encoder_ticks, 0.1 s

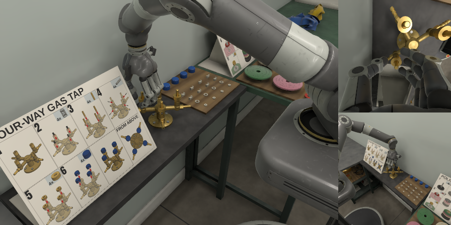R joints -41 54 -56 97 -109 -69 -21, 637 27 112, 0 -1 -100, -99 -12 0, 41, tips 0 -30 175, 30 22 176, 0 35 178, -30 23 176. Torso joints 756. Base. Camera 8 666 727, 49 -62 -61, -79 -62 0
1576,2666,1408,3146,804,1261,1814,41,0,-30,175,30,22,176,0,35,178,-30,23,176,756,0,0,2048

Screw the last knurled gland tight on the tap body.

1576,2666,1408,3146,804,1261,1814,40,0,-32,175,30,29,178,0,30,178,-30,29,178,756,0,0,2048
